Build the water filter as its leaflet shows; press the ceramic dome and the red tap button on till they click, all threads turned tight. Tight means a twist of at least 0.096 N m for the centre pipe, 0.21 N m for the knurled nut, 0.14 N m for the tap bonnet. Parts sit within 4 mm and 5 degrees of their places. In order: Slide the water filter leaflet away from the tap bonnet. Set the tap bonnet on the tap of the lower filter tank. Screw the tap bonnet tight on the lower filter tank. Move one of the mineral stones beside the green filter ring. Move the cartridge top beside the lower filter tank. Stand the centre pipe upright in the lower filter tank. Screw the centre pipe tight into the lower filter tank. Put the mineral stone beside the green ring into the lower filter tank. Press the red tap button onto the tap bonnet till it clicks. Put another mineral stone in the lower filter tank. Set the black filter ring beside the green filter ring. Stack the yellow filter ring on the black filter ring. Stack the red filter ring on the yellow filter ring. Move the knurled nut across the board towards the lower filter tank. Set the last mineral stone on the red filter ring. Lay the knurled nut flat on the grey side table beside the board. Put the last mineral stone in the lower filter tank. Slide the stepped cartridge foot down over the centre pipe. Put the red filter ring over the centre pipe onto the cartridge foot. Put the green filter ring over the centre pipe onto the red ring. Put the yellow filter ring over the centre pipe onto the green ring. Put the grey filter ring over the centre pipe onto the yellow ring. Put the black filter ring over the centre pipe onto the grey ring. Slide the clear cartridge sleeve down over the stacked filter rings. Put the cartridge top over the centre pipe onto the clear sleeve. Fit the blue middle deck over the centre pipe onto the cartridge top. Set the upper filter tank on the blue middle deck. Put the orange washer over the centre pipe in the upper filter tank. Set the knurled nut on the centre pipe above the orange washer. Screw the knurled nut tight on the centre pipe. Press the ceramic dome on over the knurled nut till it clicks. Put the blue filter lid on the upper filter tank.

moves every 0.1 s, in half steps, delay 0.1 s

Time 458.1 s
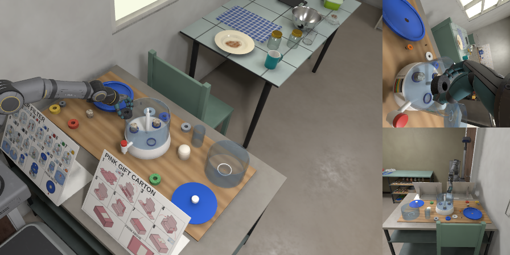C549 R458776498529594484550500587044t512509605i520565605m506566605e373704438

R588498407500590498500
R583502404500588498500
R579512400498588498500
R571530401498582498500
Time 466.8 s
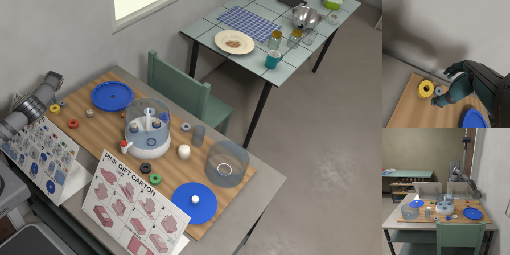C549 R361808544501600500449501586061t512502605i520576606m505576605e382729450

R496564500
R500540498
hold
R502508500
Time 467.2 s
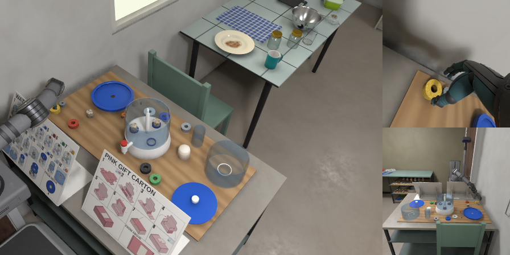C549 R360818545500600500448500585061t512502605i520576606m505576605e382737454

hold
hold
hold
hold
R500498498e491488505
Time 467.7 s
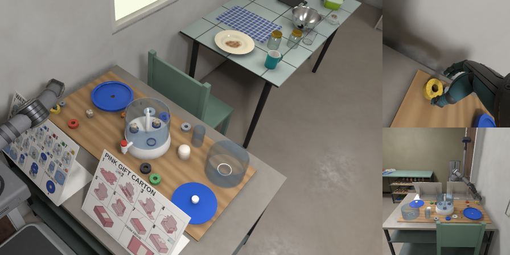C549 R360819545500600500448500585061t512502605i520576606m505576605e382738454

Re481478510
Re469468514
Re466468516
Re462468517
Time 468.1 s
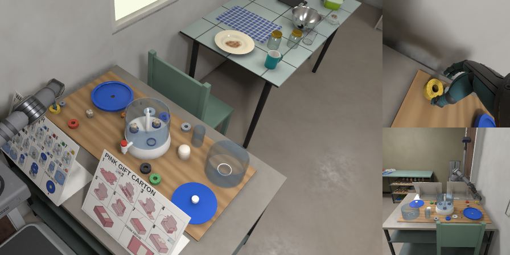C549 R360819545500600500448500585061t512502605i520576606m505576605e380735455

Re462472517
Re460474517
Re458476517
Re456478517
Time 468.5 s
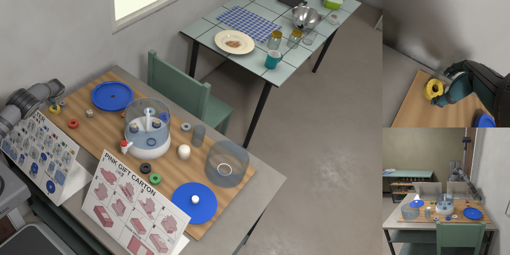C549 R360819545500600500448500585061t512502605i520576606m505576605e374731457

Re459482515
hold
hold
R502498500
